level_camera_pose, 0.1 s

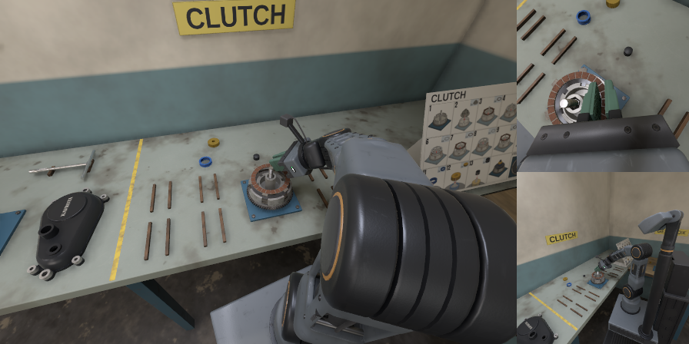R 54 422 447, -63 64 44, 52 -7 85, 10. Base. Head -23 46. Camera 521, 0 72 70, 100 0 0
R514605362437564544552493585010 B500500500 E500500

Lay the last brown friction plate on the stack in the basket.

R514606361437564544552493585000
